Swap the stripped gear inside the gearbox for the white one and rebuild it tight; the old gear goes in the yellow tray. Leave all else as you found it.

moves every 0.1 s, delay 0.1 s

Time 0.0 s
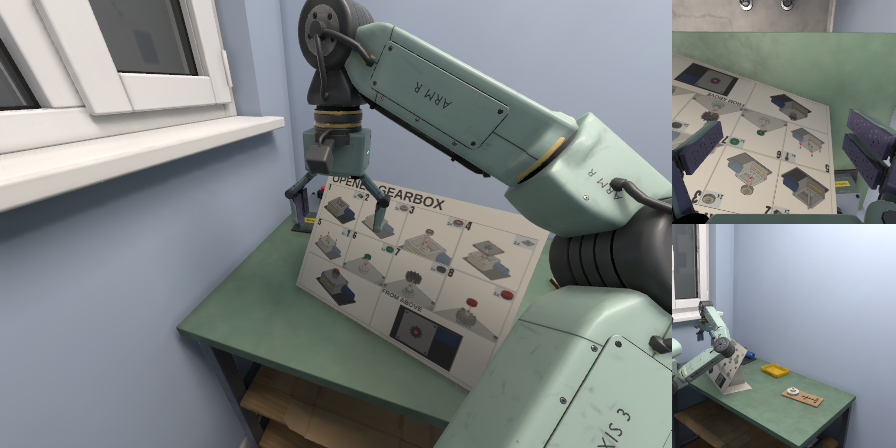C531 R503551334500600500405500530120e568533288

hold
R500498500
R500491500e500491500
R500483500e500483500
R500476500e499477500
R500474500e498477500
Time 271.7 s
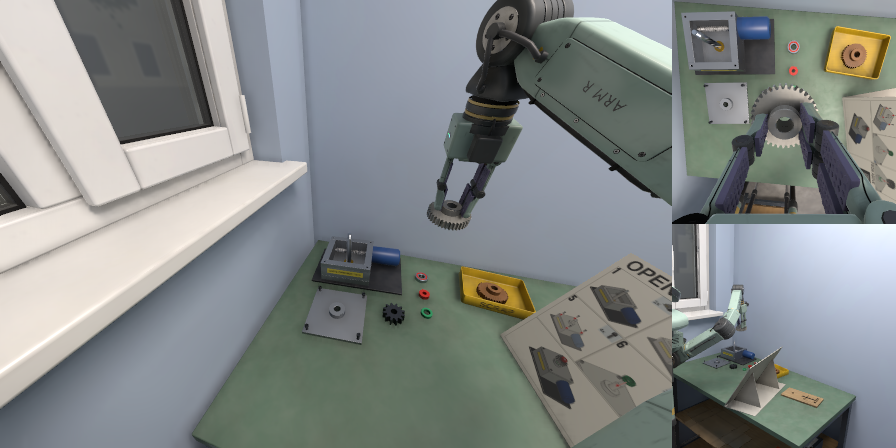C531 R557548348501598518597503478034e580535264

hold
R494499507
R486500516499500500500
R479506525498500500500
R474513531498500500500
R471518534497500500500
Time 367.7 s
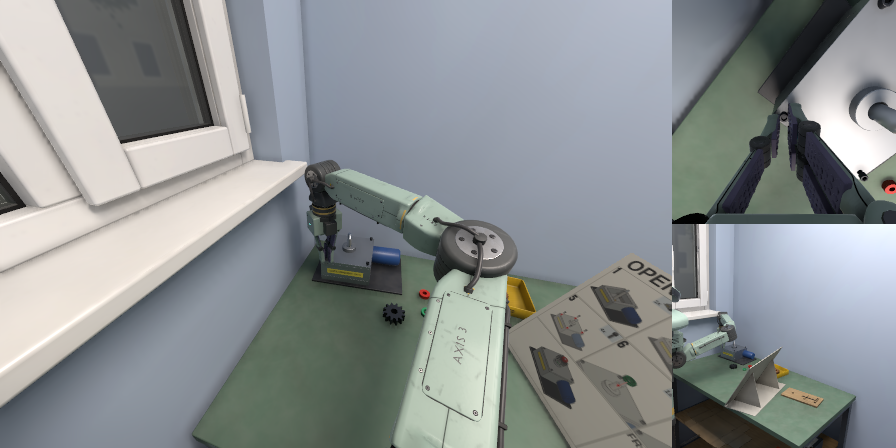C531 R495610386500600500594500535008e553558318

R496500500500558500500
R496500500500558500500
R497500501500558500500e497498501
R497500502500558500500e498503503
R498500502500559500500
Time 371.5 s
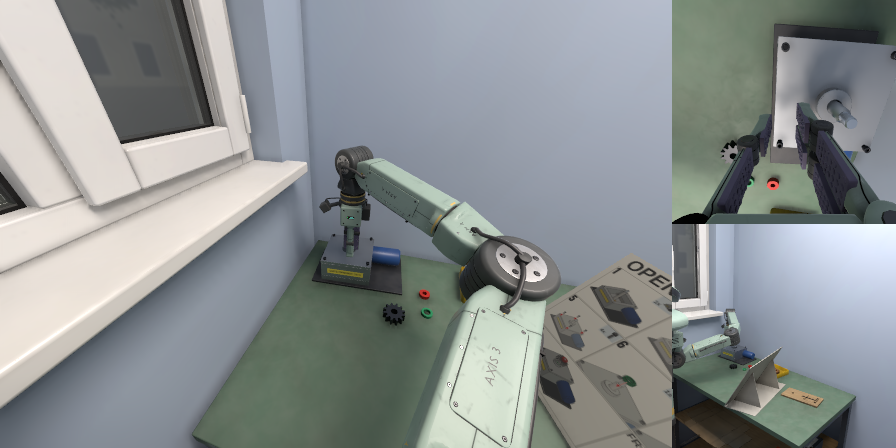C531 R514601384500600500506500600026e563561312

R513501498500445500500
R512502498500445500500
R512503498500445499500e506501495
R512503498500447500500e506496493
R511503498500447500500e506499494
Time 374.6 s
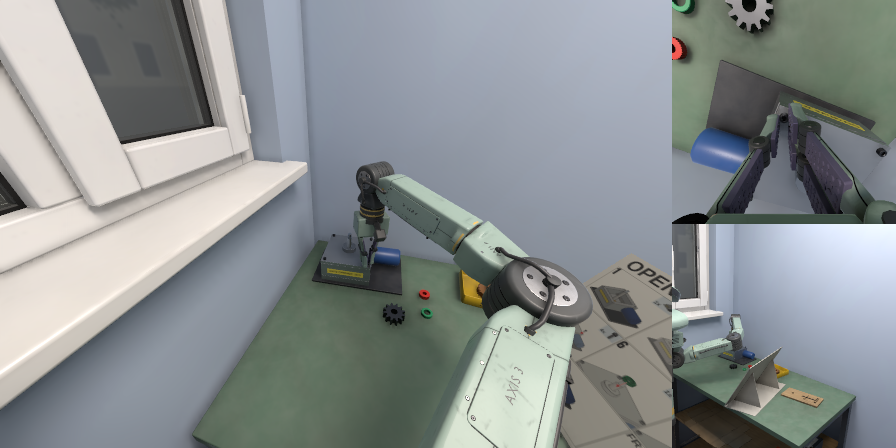C531 R526610382499600499401499486009e571567306

R503500499500562499500
R503500499500561499500
R503500498500562500500
R503500498500561500500
R502500497500563499500
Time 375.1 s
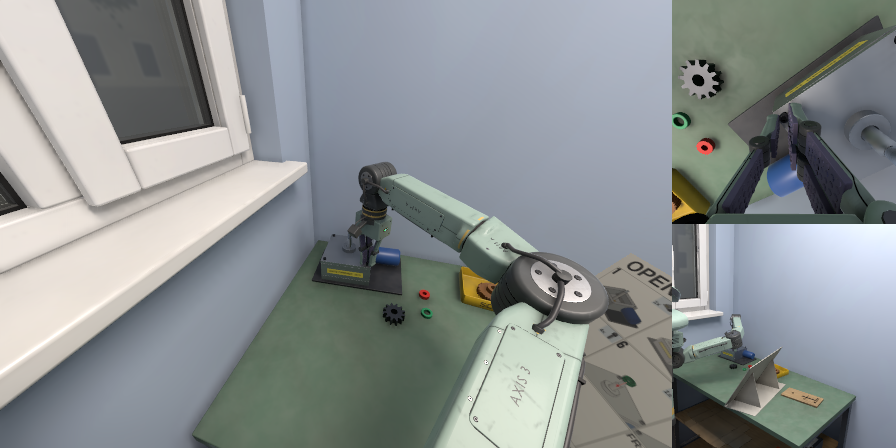C531 R527610382499600500433500575009e572563304

R501500497500562499500
R501500497500563500500
R500500497500561500500
R499500497500562499500
R499500497500563499500
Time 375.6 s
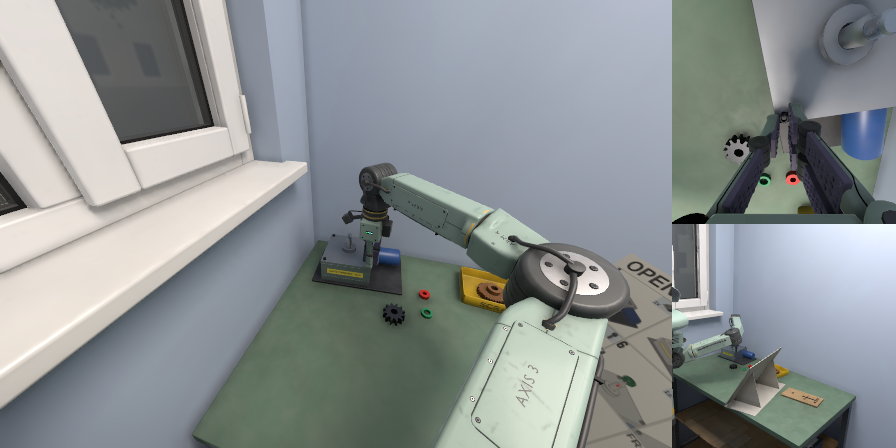C531 R527610380500600500548500588009e572557302

R498500497500563500500e499495498
R498500498500563500500e500500500
R497500499500562500500
R497500499500561500500e499501502
R497500500500561500500
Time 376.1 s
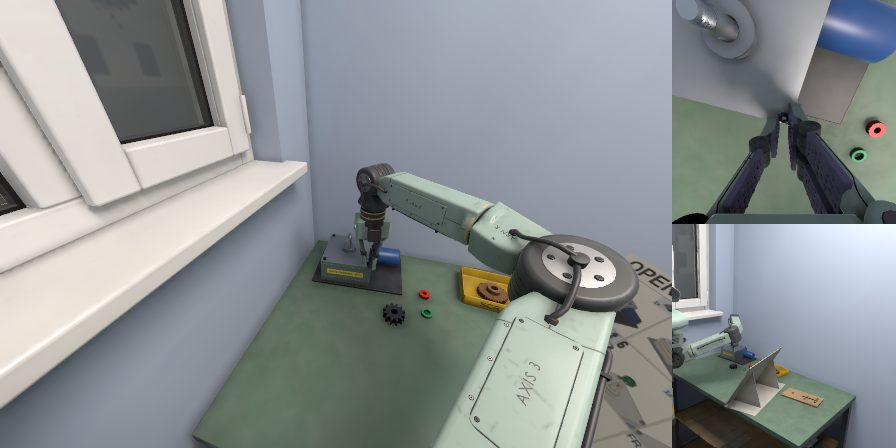C531 R526610380500600501600500494009e571553301

R497500501499562500500e498503504
R497500501499562500500e498503504
R498500502500563500500
R498500502500563500500e498500502
R499500503500559500507e499503503
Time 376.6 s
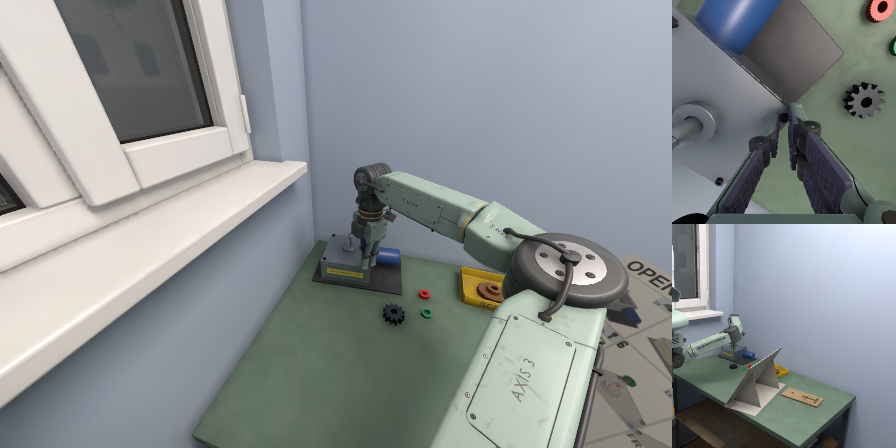C531 R524610380500600500550500413009e570553302

R499500502500539500500
R500500500500516500500
R500500500
hold
hold
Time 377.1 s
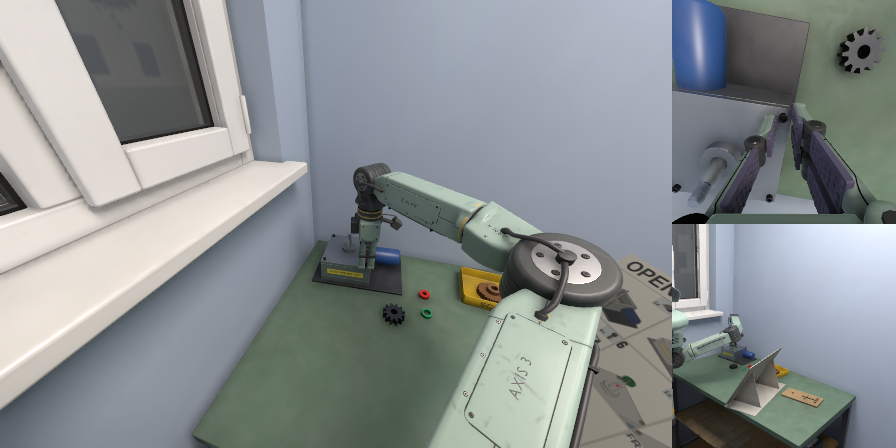C531 R524610381500600500494500400016e569554303

hold
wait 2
R500500499500475500500
R500500497500450500500
R501500497500440500500
R502500497500438500500
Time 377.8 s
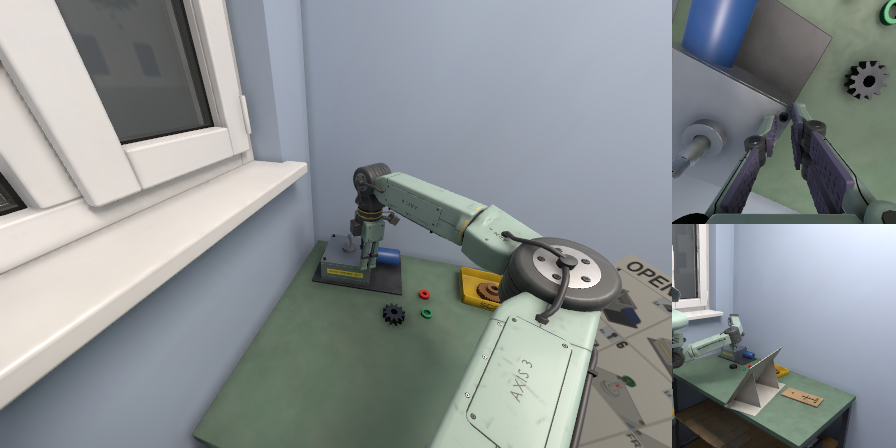C531 R524610380500600500527500404016e570556303

R502500497500438500500
R503500498500437500500
R503500499500438500500
R503500500500438500500e503514502
R503500500500438500500
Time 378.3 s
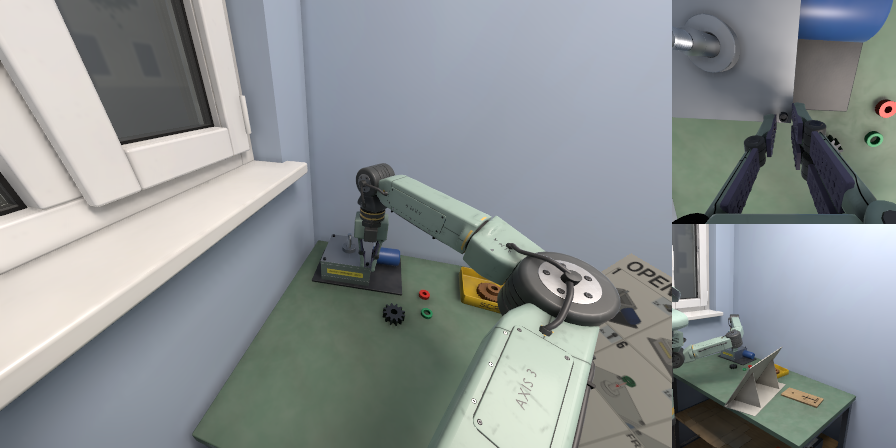C531 R526610379500600501600500493016e572561303

R503501501500437500500
R503500502500438499500
R502500503500438499500e499500501
R502500503500437500500e498495501
R501500503500438500500
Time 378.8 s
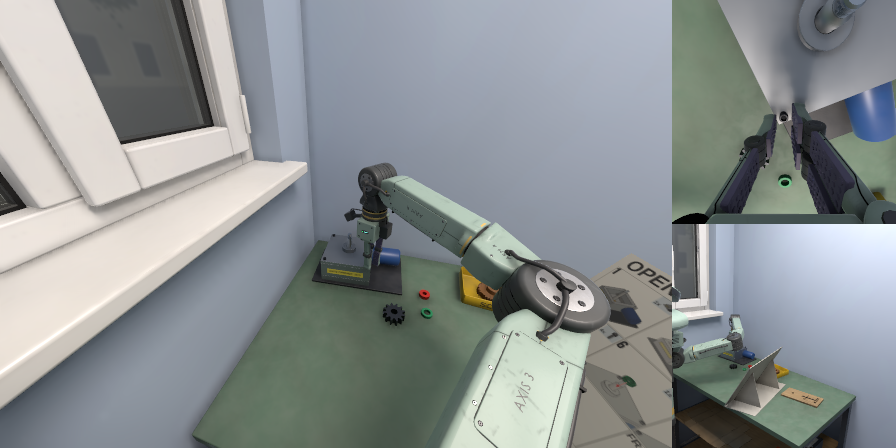C531 R527610380500600500550500587016e573566304

R501500503500438500500
R500500504500437500500
R499500504500437500500e498498501
R498500503500438500500e497493501
R498500502500438500500
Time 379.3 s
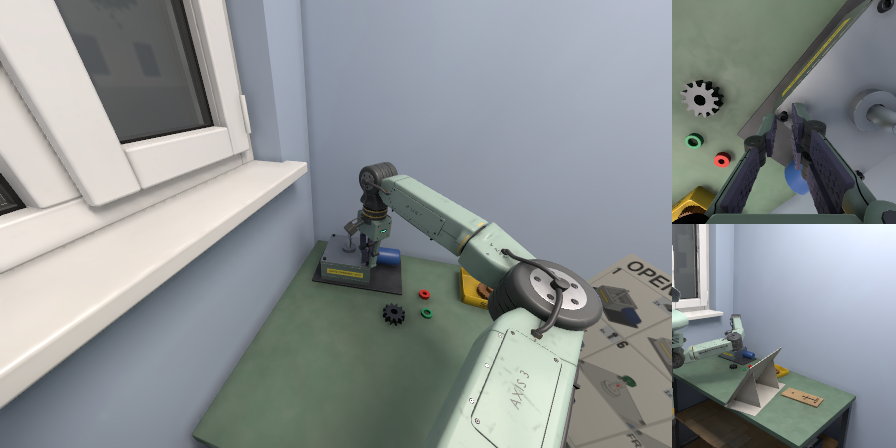C531 R527610382499600500444499583016e572566305

R497500502500437500500
R497501501500438500500
R496500500500442500491
R498500500500461500500
R499500500500483499500
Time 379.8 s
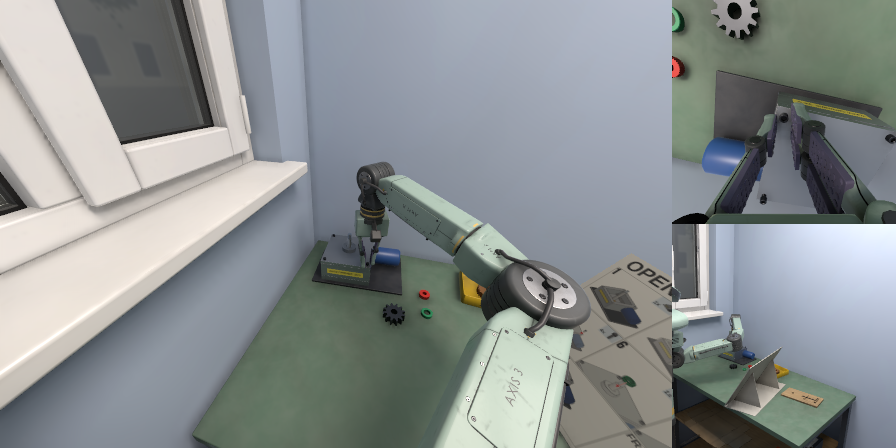C531 R526610382499600500400499491013e571568307

hold
R500500500500500500500
hold
hold
R502500500500525500500
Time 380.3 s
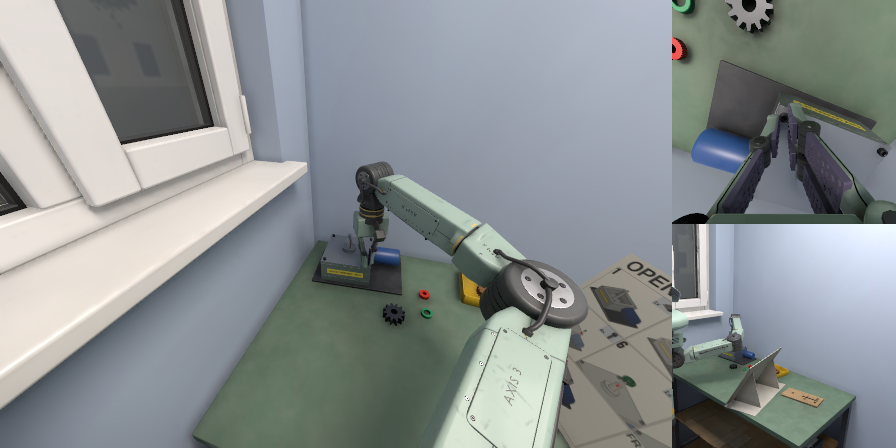C531 R526610383500600500401500484008e571568307

R503500500500549500500
R503500499500560500500
R503500499500561500500
R503500498500562500500
R503500497500563499500
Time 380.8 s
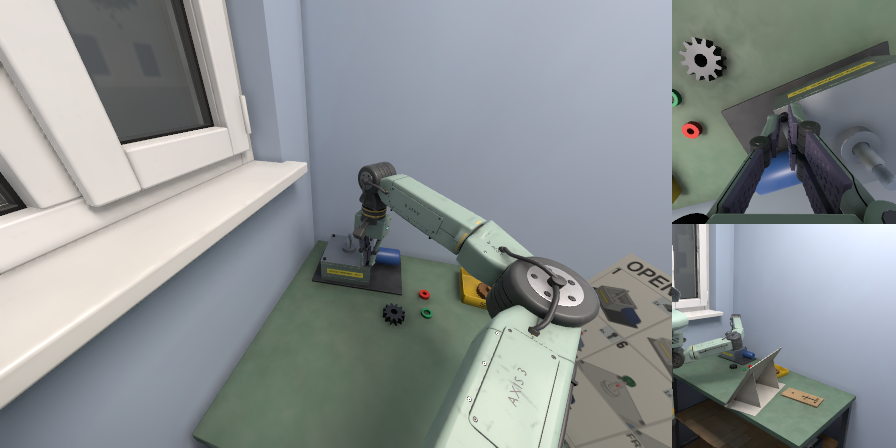C531 R527610382499600500425500566008e571566305

R502500497500563499500
R501501497500562500500
R500501497500562500500
R500501497500562500500
R499501497500562499500
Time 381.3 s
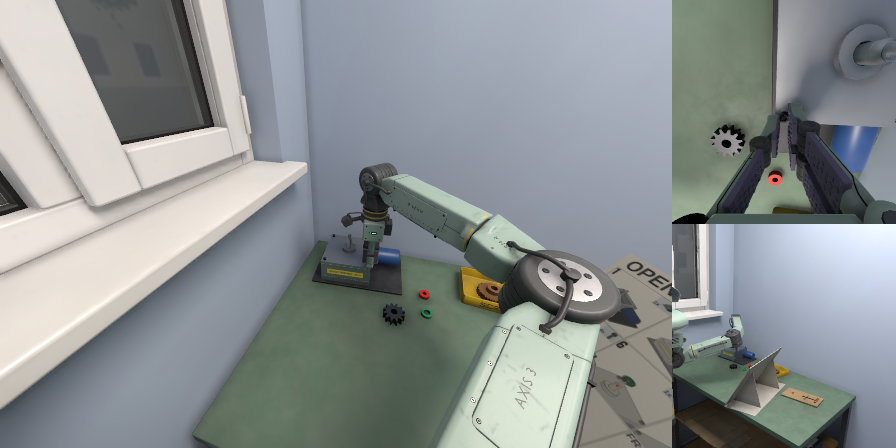C531 R527610381500600500528500596008e572561303

R499501497500562500500
R498501498500563500500
R497501498500561500500
R497501499499561500500e497497501
R497501499499562500500e498501502
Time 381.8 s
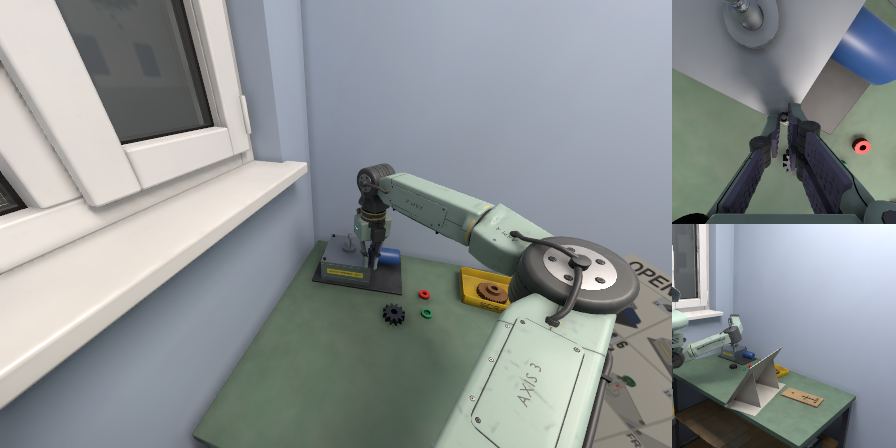C531 R526610380500600501598500518008e571554301

R497501500499563500500
R497501501500562500500e498500503
R497501502500562500500e499502503
R498501502500561500500e498501503
R499501503499562500500e498504504
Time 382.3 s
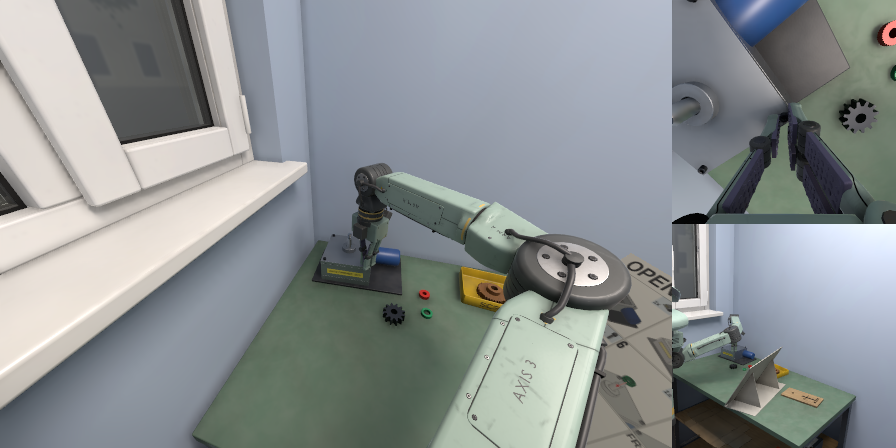C531 R524610380500600500559500419008e570554302

R499501503499558500508
R500501502500538500500
R500501500500517500500
hold
hold
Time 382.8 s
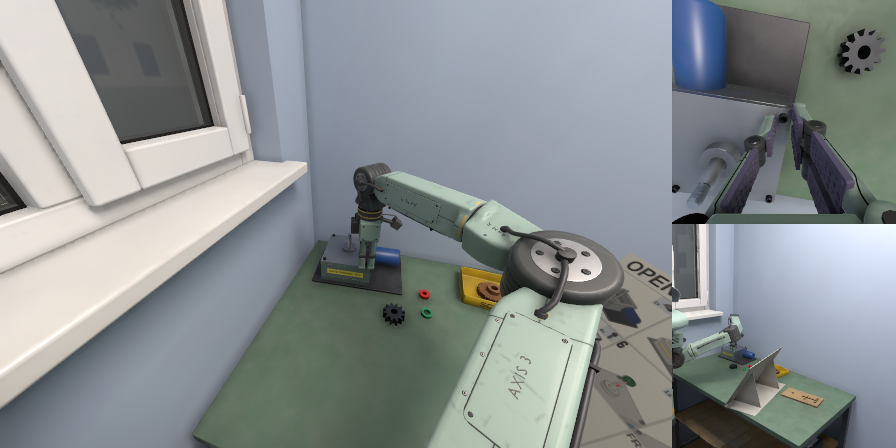C531 R524610381500600499494499400016e569553303

hold
hold
R500500499500476500500
R500500498500452500500
R501500497500440500500
R502500497500440500500
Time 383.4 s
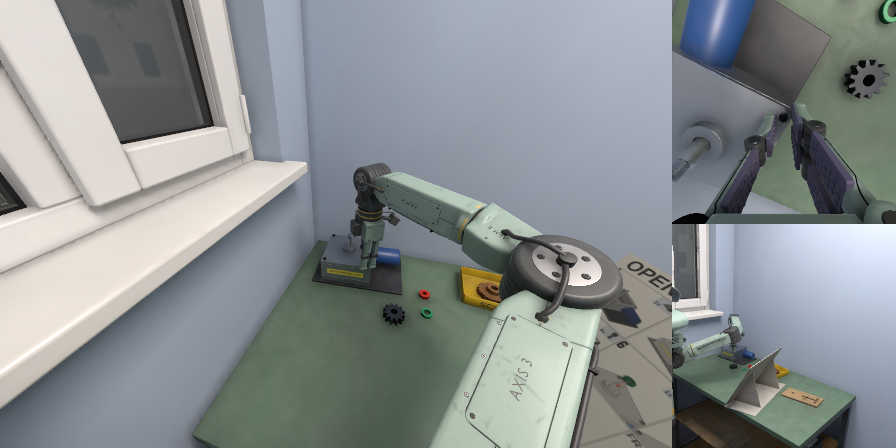C531 R524610380500600499526499403016e570555303

R503500498500441500500
R502500498500441500500
R502500499500441500500e504513501
R503500499500440500500
R504500501500440500500
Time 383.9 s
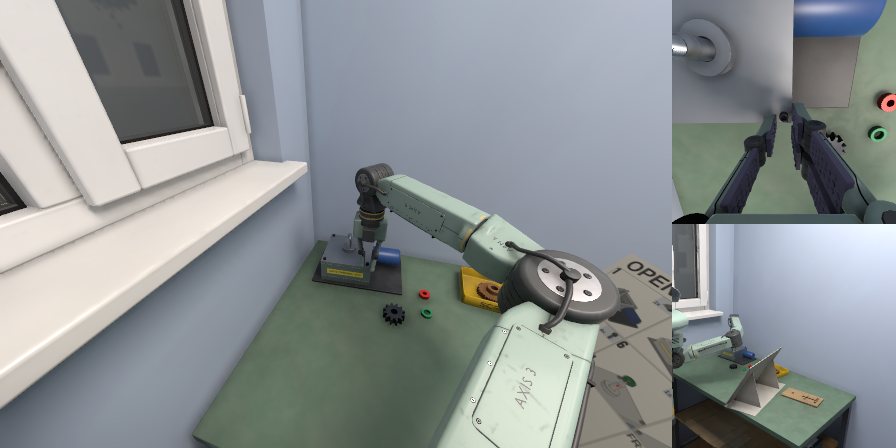C531 R526610379500600500599500488016e572560303

R503500501500441500500
R502500502500441500500
R502501502500440500500
R502501502500441500500
R502500503500440500500e499497500
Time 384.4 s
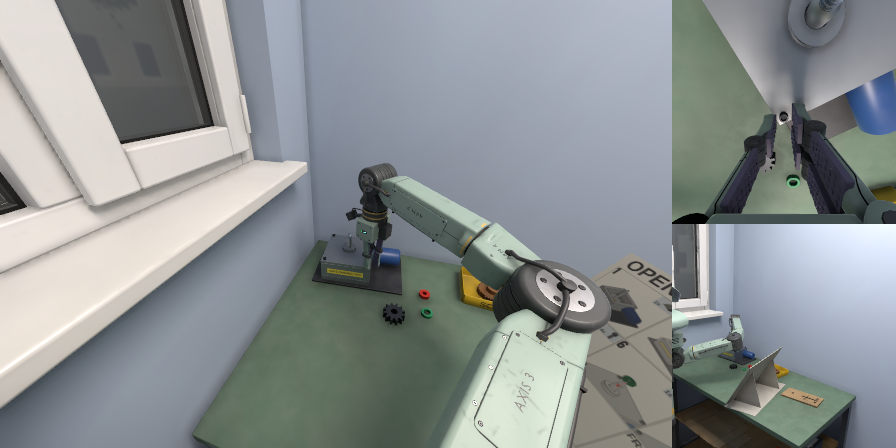C531 R527610380500600500558500581016e573566304

R501500503500440500500
R500499503500442500500
R499500503500440500500
R499500503500439500500e497501504
R498501502500441500500e497492501
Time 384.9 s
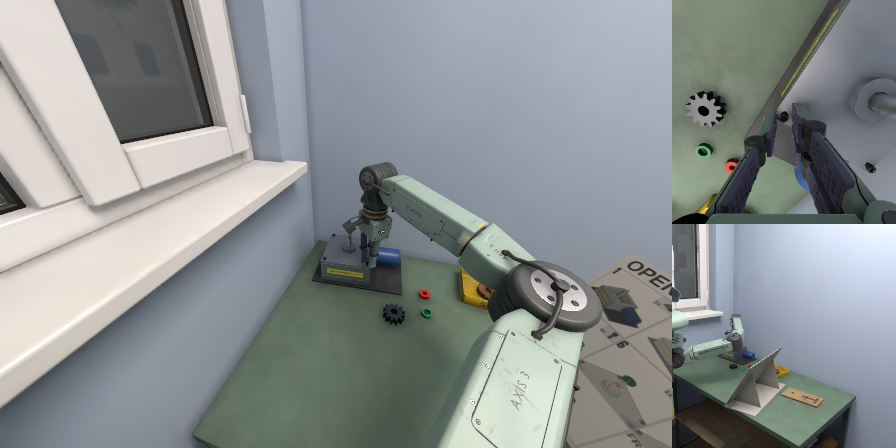C531 R527610382499600500465499594016e572567305

R497500502500440500500
R497499502500440500500
R497500502500440500500
R497500501500440500500
R497500499500444500491
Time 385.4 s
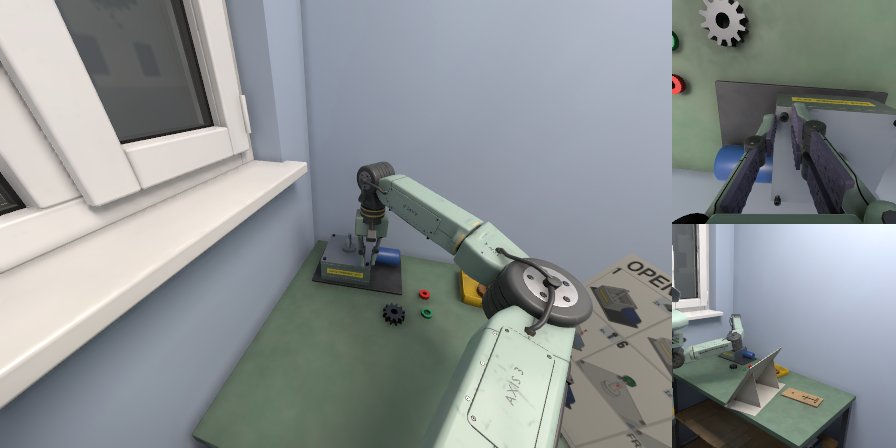C531 R526610383499600500400499504016e571567306

R498500499501463500500
R499500500501485500500
hold
R500500500
hold
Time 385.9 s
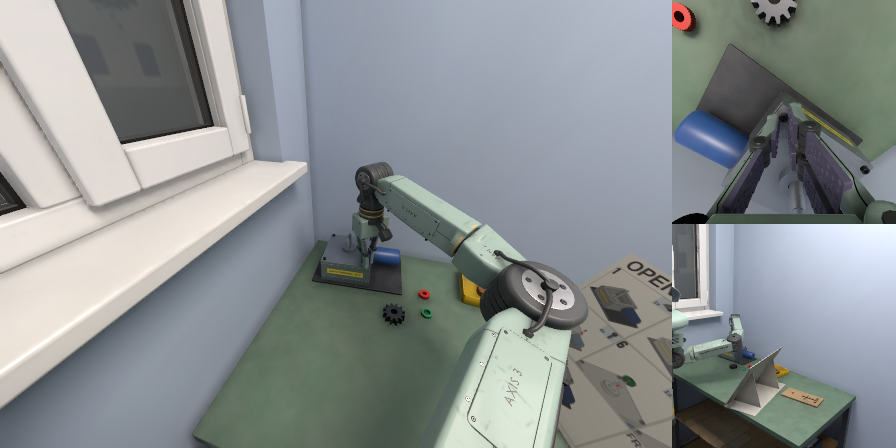C531 R525610382500600500408500461009e571569307

hold
hold
hold
R501500500500525500500
R503501500500549500500
R503501500500562500500
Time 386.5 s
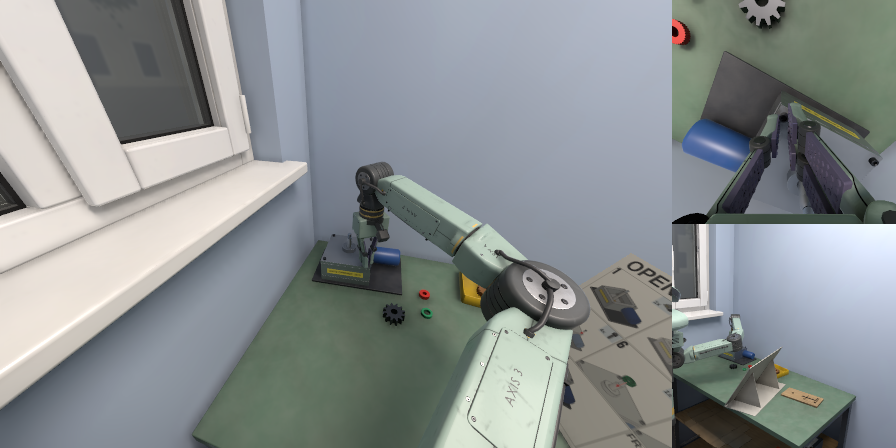C531 R525610382500600500401500483008e571568307

R504501499499561500500
R503501499499563500500
R503501498500562500500
R502501497500562500500
R502501497500562500500
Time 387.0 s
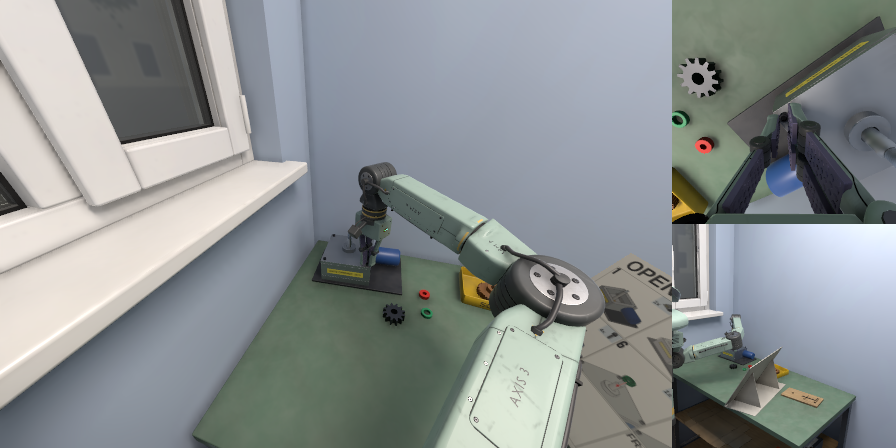C531 R527610382499600500441499581008e572564305

R501501497500562500500
R501501497500562499500
R500501497500561500500
R499501497500563500500
R498501497500561500500
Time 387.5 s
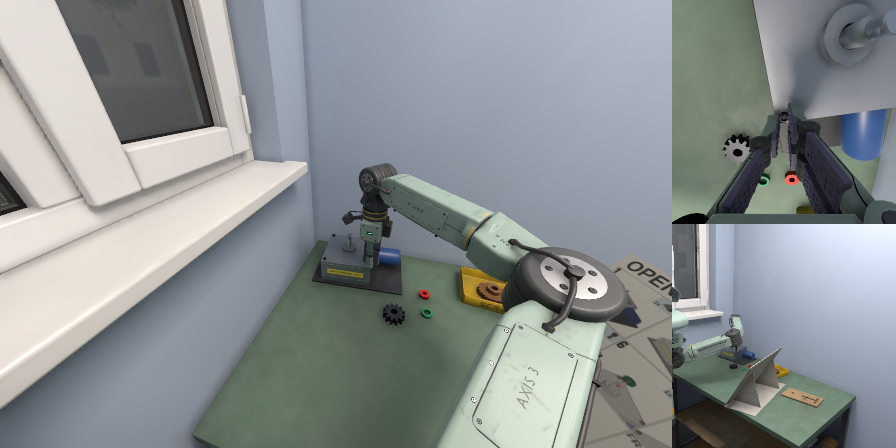C531 R527610380500600501547499588008e572559302

R498501498499562500500
R497501498499563500500
R497501499500562500500e498498501
R497501500500561500500
R497501500500562500500e499502503
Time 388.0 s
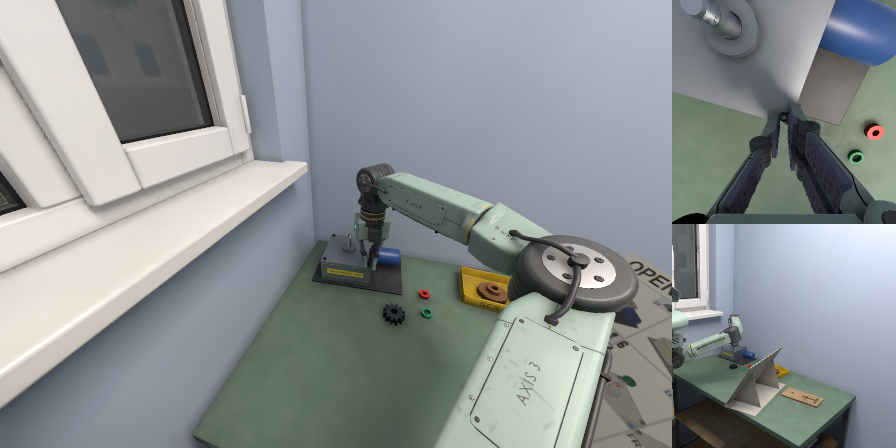C531 R526610379500600501600500497008e571553301

R497501501499562500500e498503504
R497501502499563500500
R498501502500561500500e498501503
R499501503500563500500e499502503
R499501503500563500500
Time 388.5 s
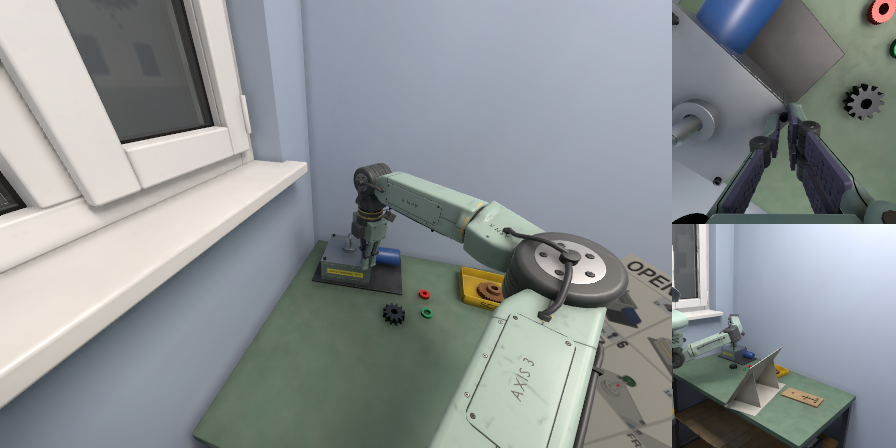C531 R524610380500600500542500409008e570553302

R500501503500558500508e498503503
R500501502500537500500
R500501501500516500500e502508502
R500501500500504500500
hold
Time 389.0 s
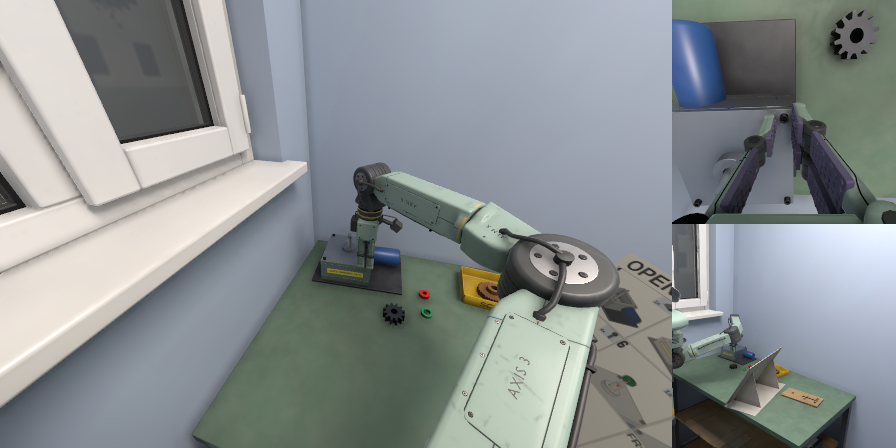C531 R524610381500600500474500403016e569555303

hold
hold
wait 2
R500500499500475500500
R500500498500451500500
R501500497500438500500
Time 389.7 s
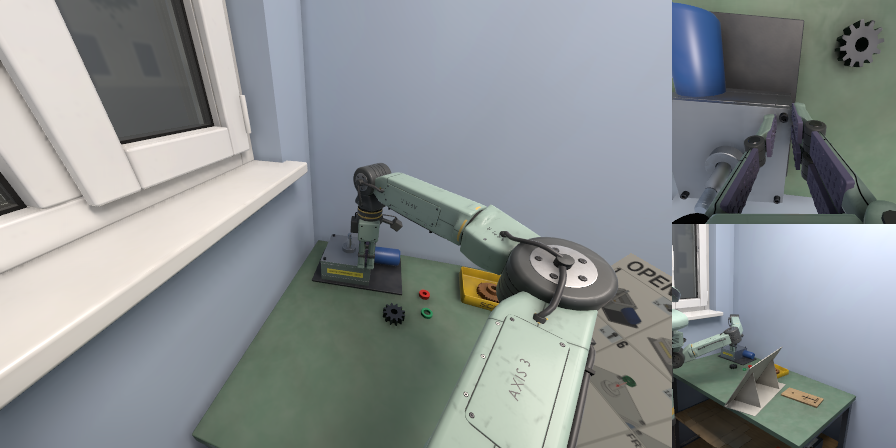C531 R524610381500600500496500400016e570556303

R501500496500437500500
R502500497500439500500
R502500498500438500500
R503500499500439500500
R503500499500438500500
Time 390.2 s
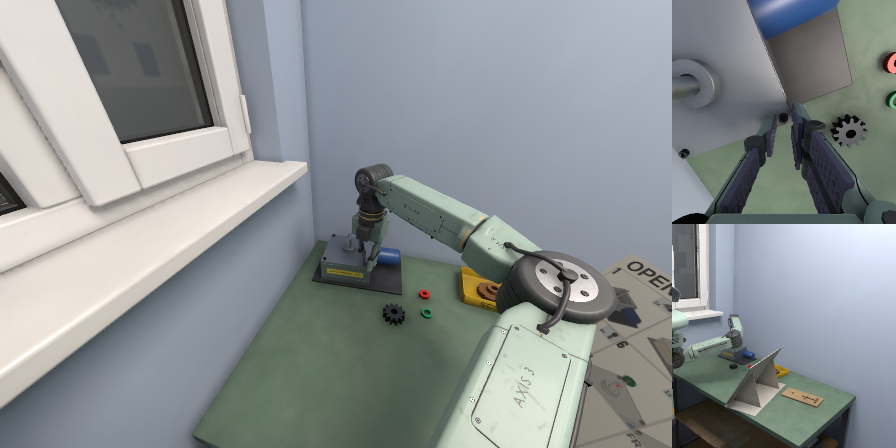C531 R525610380500600500588500453016e572561303

R503500499500437500500
R503500500500438500500
R503500501500439500500
R503500502500438500500e500500500
R502500503500438499500
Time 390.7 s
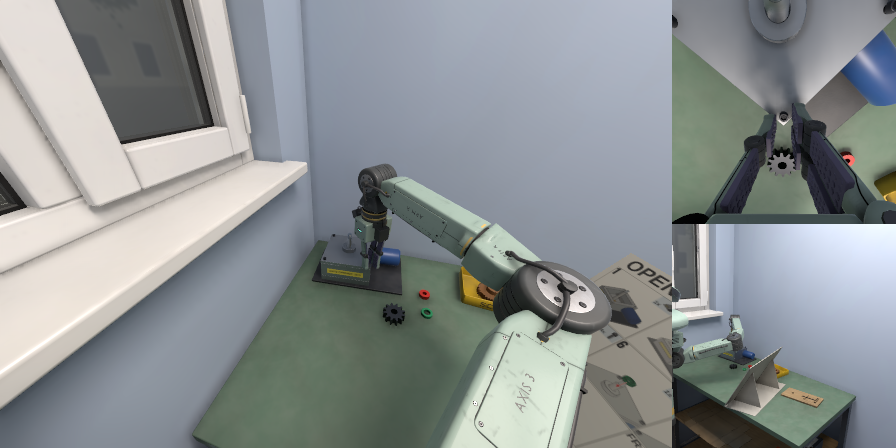C531 R527610379500600500587500549016e573566304

R502500503500437499500
R501500503500438500500
R500500503500439500500
R500501503500438500500e497492501
R499501503500437500500
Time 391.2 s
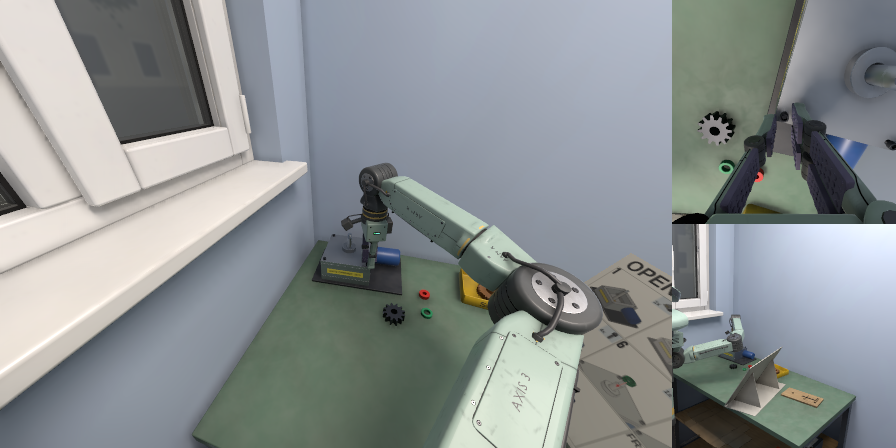C531 R527610381500600500482499598016e573568305

R499499503500439500500
R497500503500438500500
R497500502500438500500
R497500501500439500500e497493501
R497500500500438500500
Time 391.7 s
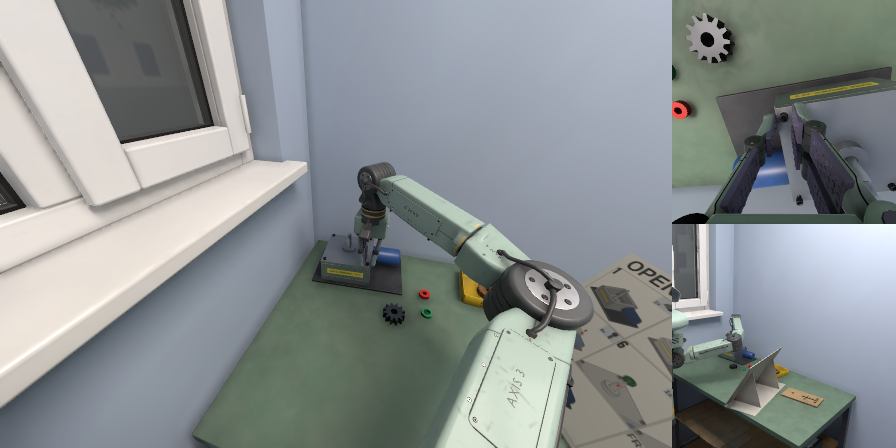C531 R526610382499600500407499538016e572568306

R497500499500442500491
R497500500500461500500
R499500500500483500500
hold
hold
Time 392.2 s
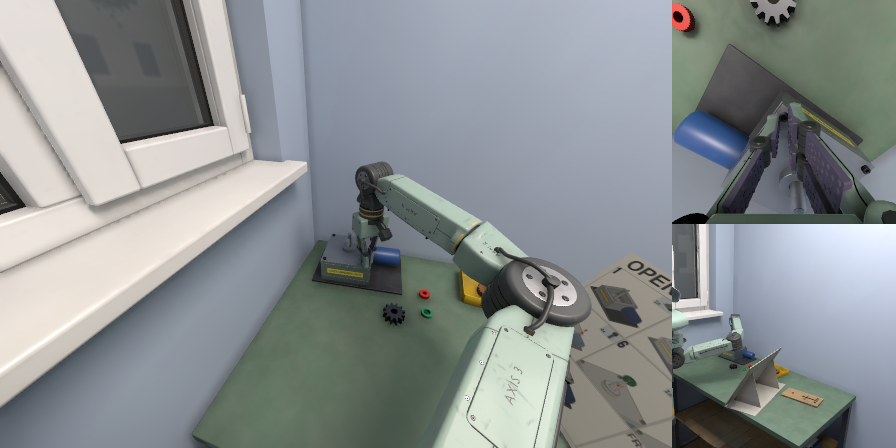C531 R525610382499600500408499461009e571567306

R502500500500525500500
R503500500500549500500
R503500500500561500500
R503500499500563500500
R503501498500563500500
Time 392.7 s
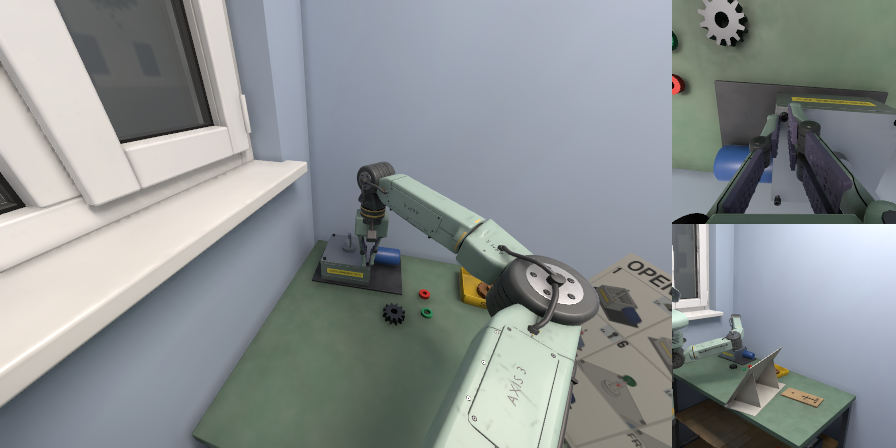C531 R526610383499600500403499526008e571565306

R503501498499562500500
R502501497499563500500
R502501497500562500500
R501501496500562500500
R500501496500561500500e498484496
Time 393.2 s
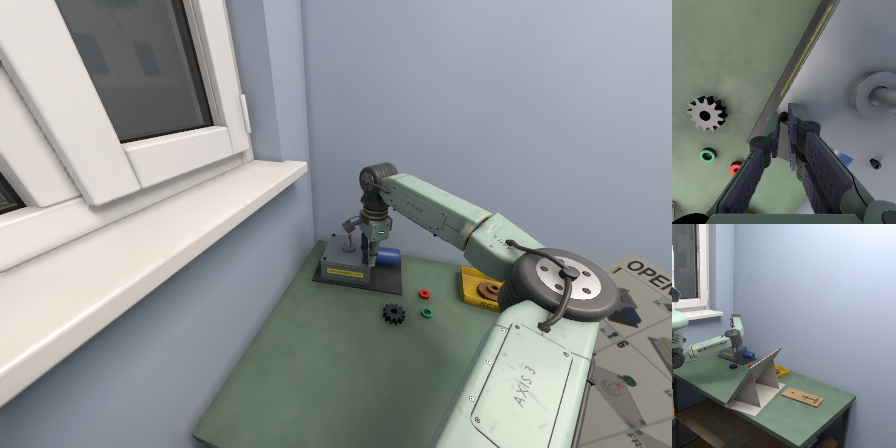C531 R527610381499600501482499598008e572560303

R499501497499562500500
R499501497499561500500
R498501497500561500500e499496499
R497501498500563499500e500499499
R497501498500562500500
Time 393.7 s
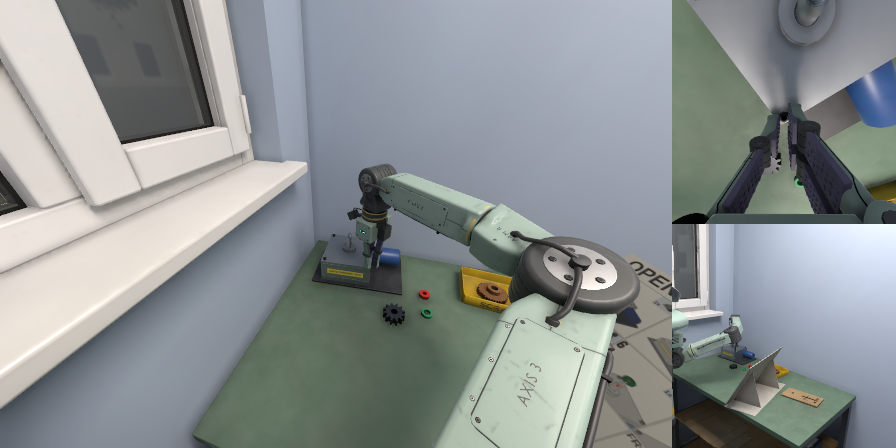C531 R527610380500600501573500569008e571554301

R497501499500562500500e499502502
R497501500499562500500
R497501501499561500500e498503504
R497501501500561500500e499503503
R498501502500561500500
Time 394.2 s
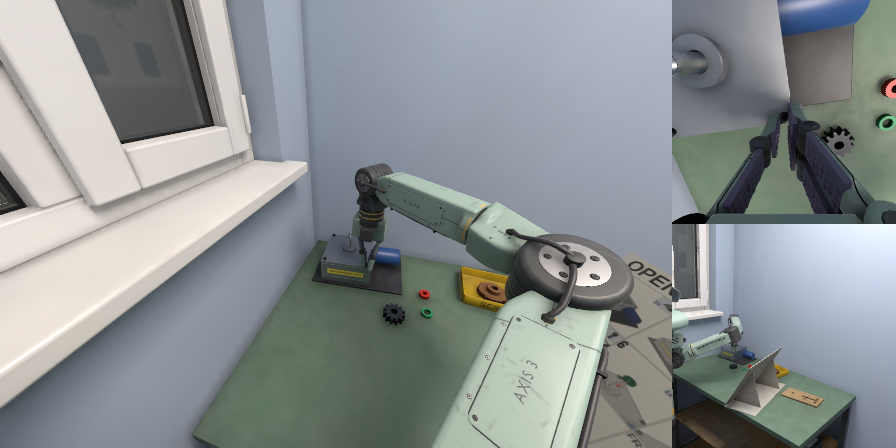C531 R525610379500600500593500464008e570553301

R498501503500562500500e498501503
R499501503500562500500e499503503
R500501503500562500500
R500501503500558500508e499502502
R501501502500538500500
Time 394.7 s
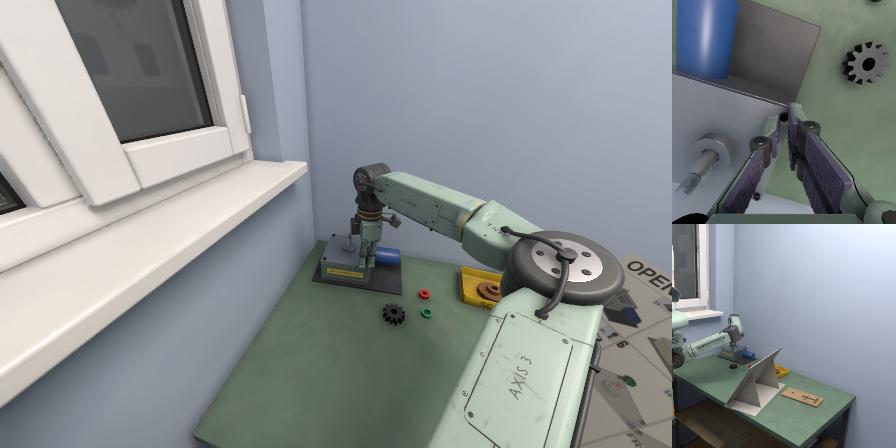C531 R524610381500600500508500400008e569553303

R501501501500517500500e501507503
hold
hold
hold
R499500499500475500500
